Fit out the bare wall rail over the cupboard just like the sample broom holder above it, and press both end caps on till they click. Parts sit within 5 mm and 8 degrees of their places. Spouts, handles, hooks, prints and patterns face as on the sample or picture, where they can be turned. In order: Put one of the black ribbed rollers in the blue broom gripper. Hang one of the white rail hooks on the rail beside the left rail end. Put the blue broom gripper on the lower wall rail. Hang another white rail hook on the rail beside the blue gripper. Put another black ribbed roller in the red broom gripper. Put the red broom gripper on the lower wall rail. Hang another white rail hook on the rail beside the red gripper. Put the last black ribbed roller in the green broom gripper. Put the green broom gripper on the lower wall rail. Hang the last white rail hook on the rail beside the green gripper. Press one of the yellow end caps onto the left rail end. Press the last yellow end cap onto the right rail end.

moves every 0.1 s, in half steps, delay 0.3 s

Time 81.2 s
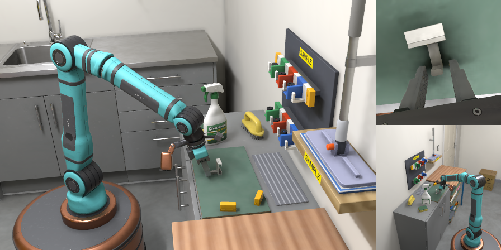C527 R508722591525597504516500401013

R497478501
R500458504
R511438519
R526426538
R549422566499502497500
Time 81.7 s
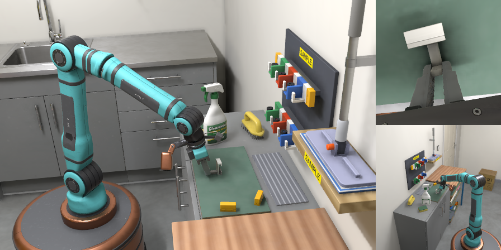C527 R508721591525597504516500401013

R567424588501504498500
R579428605501504498500
R583430610500504500500
R585430611501504498500
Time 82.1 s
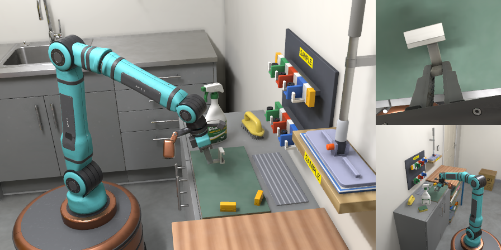C527 R512710596525597504516500401013

R585430611501506498500
R588432608
R593432604501504498500
R603438593503504499500
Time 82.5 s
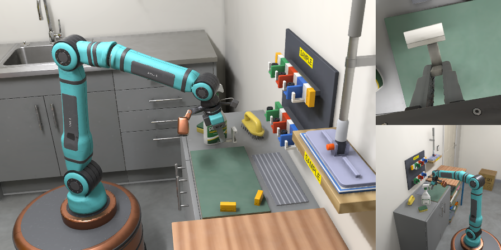C527 R527698614525597502513499401013

R614446576503504499500
R619460549501504498500
R616474523
R594486505
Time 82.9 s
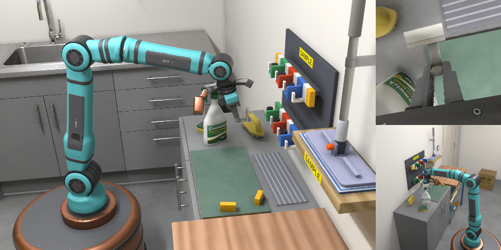C527 R543687632526597502510499400013

R566492498
R533496497
R512494499
R502498501500500500500
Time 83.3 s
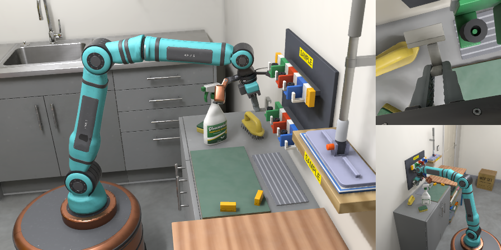C527 R563682639526597502508499400013

hold
hold
hold
R497496501
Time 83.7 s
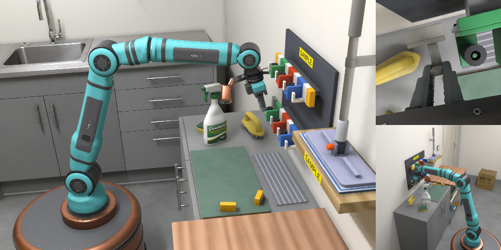C527 R567681639526596502508500400013

R496496498
R496496494
R497496489500502500500
R498496486
R500496482
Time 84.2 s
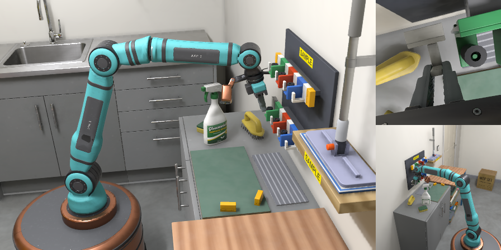C527 R567681638526597502508500400013

R500496478
R501496467
R501496454
R501496449
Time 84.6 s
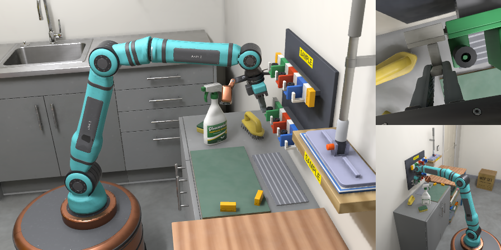C527 R567681635526597502507500400013

R501496454
R499496470
R499496484
hold
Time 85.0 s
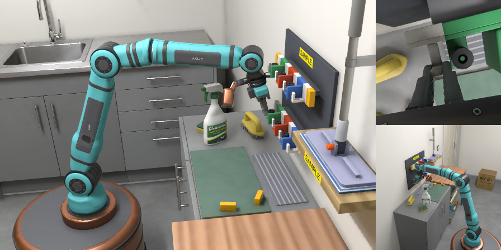C527 R568681627526597502508500400013

hold
hold
R498496504500500500510
R494496504500500500506
R479498502
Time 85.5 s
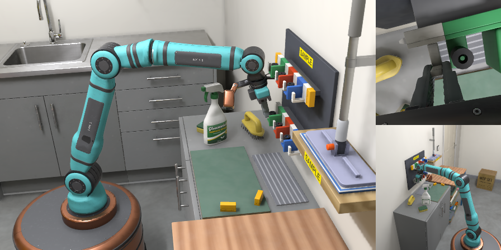C527 R568681625525597502508500400013

R457500496
R437504479501496498500
R428510456501490498500
R431522420501476498500
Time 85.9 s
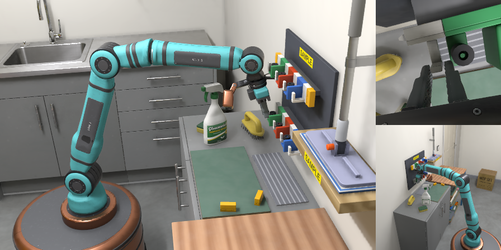C527 R567681625525597502508500400019

R440530393499462497540
R445536375499448497540
R447534374500440496540
R446534373502436496527
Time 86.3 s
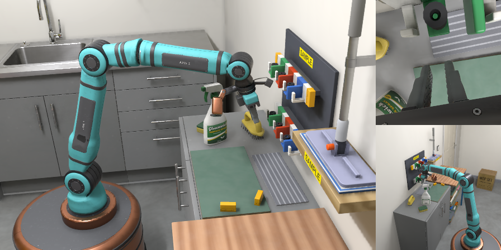C527 R555684616526596505516500401019

R447536376502434496500
R446536373502434496500
R446536373500434496500
R445534375502434496500
